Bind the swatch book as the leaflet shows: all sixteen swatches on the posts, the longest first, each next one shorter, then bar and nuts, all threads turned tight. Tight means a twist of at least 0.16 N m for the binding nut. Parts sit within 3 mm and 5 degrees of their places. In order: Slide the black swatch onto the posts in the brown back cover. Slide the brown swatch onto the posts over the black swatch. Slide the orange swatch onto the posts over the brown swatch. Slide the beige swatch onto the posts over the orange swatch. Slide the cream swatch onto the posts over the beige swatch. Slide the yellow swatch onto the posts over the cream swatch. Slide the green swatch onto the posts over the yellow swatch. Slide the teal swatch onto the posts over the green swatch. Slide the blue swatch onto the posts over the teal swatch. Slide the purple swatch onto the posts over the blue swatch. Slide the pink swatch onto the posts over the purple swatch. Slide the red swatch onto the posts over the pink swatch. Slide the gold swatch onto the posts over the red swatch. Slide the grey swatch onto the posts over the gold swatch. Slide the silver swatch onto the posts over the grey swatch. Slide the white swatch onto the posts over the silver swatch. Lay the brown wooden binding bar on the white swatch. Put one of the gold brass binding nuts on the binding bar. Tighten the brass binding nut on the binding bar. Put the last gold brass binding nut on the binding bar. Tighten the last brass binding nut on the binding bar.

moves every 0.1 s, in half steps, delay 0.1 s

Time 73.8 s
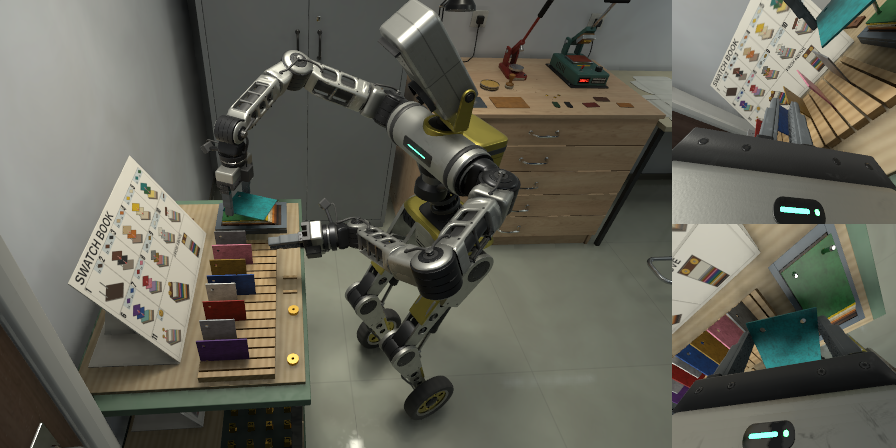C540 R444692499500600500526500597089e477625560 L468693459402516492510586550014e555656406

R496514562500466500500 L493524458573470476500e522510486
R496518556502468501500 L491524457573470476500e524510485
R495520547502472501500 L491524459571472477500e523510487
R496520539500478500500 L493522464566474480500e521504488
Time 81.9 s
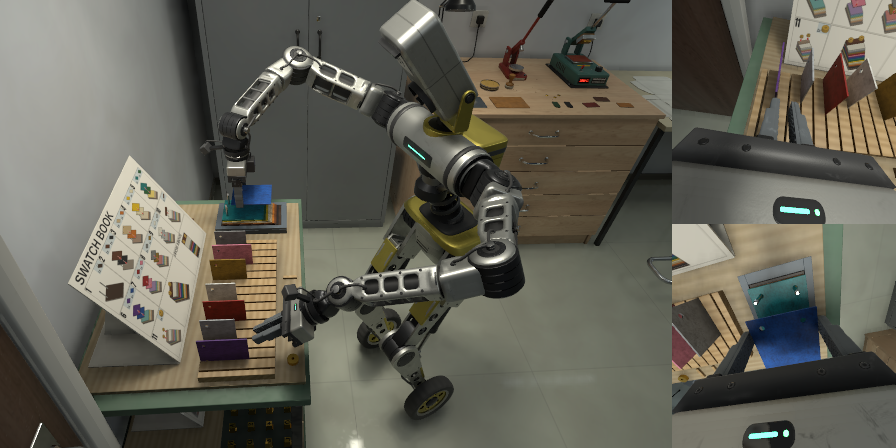C540 R442700516500600500492500600089e477629577 L466703399417556492493504600014e577642395

L479518489505498497500
L478518497
L479516499
L483514501
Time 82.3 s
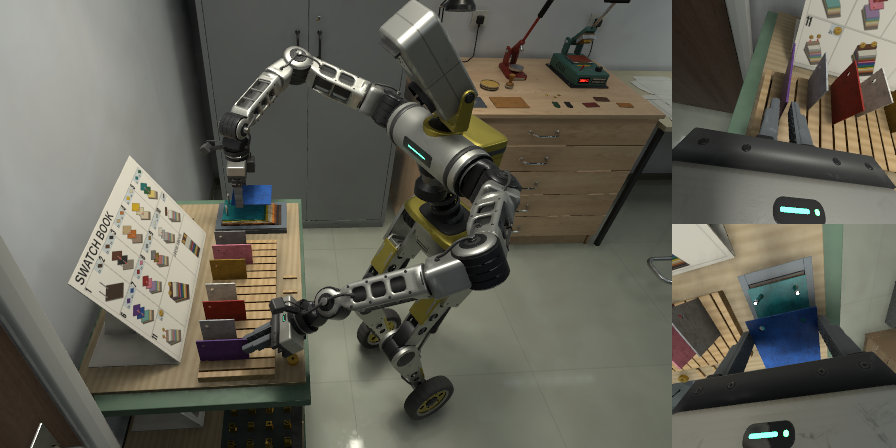C540 R442700516500600500492500600089e477629577 L461707397418557494492500600014e570640398

L488508498
hold
hold
hold
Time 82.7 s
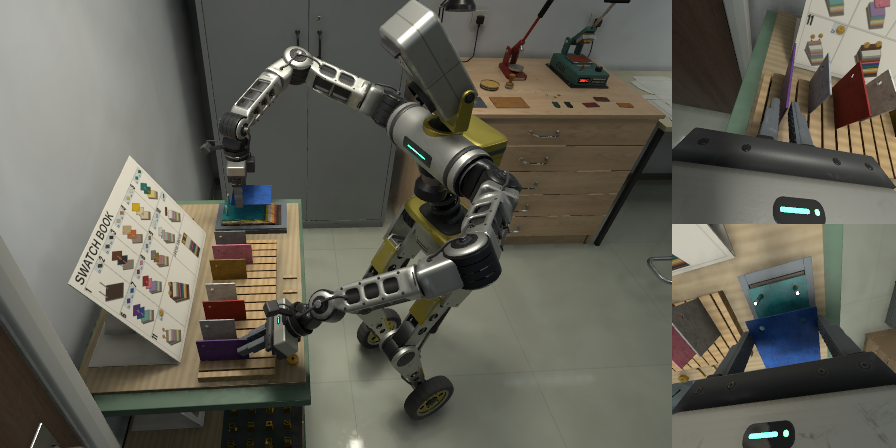C540 R442700516500600500492500600089e477629577 L459708396418557493492500600014e567642399

R490500499 L500500500500500500486
R477500499
R471502499
R469506498500498500500
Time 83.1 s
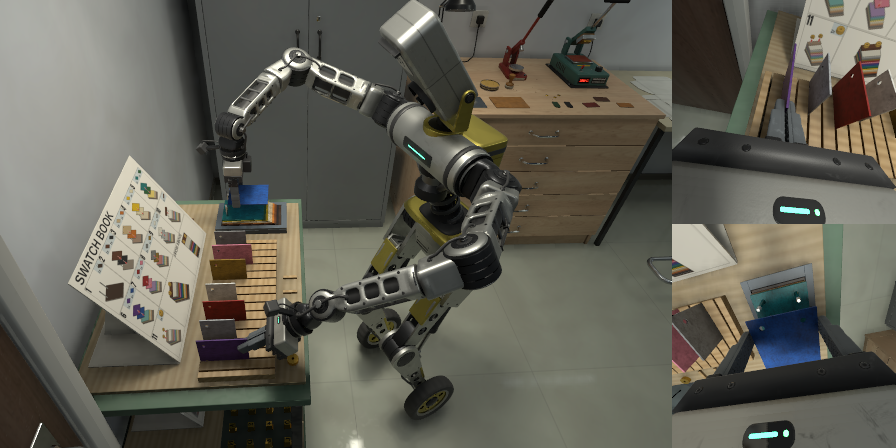C540 R439700516500600500492500600089e477629576 L459708396418557493492500600002e567642399

R475508498 L500496500
R486510497 L502488501
R494512498 L502468501
R498512499 L504450499e509460503
